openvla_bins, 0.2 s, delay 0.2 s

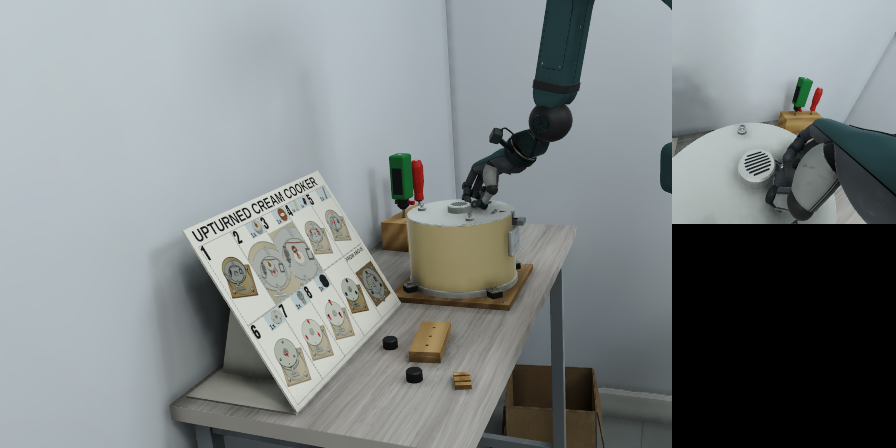R 268 -32 1407, -38 91 15, -24 -25 94, 8, tips 18 30 106, 18 64 108, 6 44 74. Base. Camera 499, -10 -96 -25

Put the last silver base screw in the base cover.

128 129 130 126 129 126 23 128 128 128 128 128 128 128 128 128 128 128 128
